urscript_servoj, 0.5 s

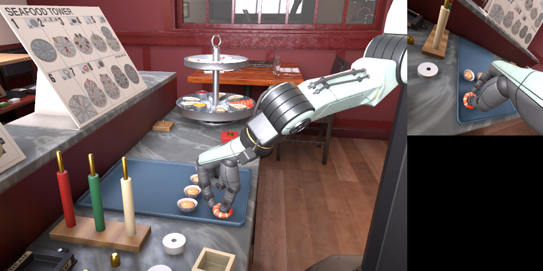R joints -6 18 69 -38 -80 81, 639 -63 24, 1 -2 -100, 33 -95 2, 2, tips 19 40 148, 21 70 150, 8 53 85, -13 49 76. Torso joints 782. Base. Camera 959 430 404, -47 -81 -36, -86 50 0
servoj([-0.1024, 0.3175, 1.2114, -0.6564, -1.3956, 1.4152])
rq_move(251)
set_thumb([0.019, 0.040, 0.148])
set_index([0.021, 0.070, 0.150])
set_middle([0.008, 0.053, 0.085])
set_ring([-0.013, 0.049, 0.076])
set_torso([0.782])
set_base([0.000, 0.000, 0.0000])

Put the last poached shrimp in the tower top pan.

servoj([-0.1027, 0.3182, 1.1951, -0.6586, -1.3832, 1.4253])
rq_move(255)
set_thumb([0.019, 0.044, 0.148])
set_index([0.022, 0.066, 0.149])
set_middle([0.008, 0.052, 0.083])
set_ring([-0.013, 0.050, 0.073])
set_torso([0.801])
